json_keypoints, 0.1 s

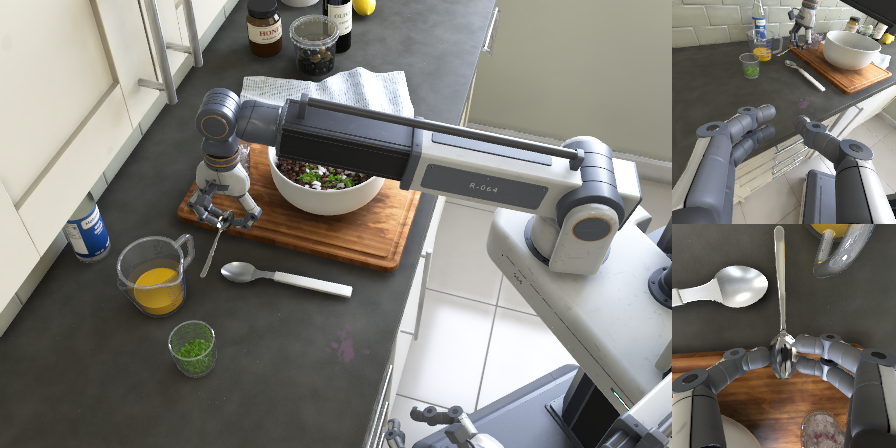R 568 -498 966, 10 5 -99, 71 -71 3, 22, tips 0 -21 129, 12 17 130, -12 19 131. L 514 40 1095, 18 -88 -43, -97 -22 5, 18, tips 0 18 145, 12 -17 147, -12 -17 147. Camera 788 359 1979, -30 -57 -76, -89 46 0
{"right": {"points": [556.2, -504.0, 1085.6, 553.1, -483.0, 965.6, 583.1, -512.9, 967.1], "thumb": [0.0, -21.5, 129.2], "index": [11.5, 17.4, 130.4], "middle": [-11.5, 18.6, 130.6]}, "left": {"points": [492.9, 146.0, 1146.7, 495.6, 35.7, 1095.9, 532.4, 44.0, 1093.9], "thumb": [0.0, 17.9, 145.4], "index": [11.5, -16.9, 146.7], "middle": [-11.5, -16.9, 146.7]}}

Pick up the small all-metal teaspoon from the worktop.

{"right": {"points": [557.0, -504.4, 1096.2, 559.1, -488.5, 976.5, 578.7, -508.0, 977.5], "thumb": [0.0, -18.9, 128.1], "index": [11.5, 16.1, 130.0], "middle": [-11.5, 15.9, 129.6]}, "left": {"points": [496.0, 136.9, 1149.0, 498.0, 27.3, 1096.6, 535.0, 36.7, 1092.3], "thumb": [0.0, 18.1, 146.0], "index": [11.5, -17.2, 146.2], "middle": [-11.5, -17.2, 146.2]}}
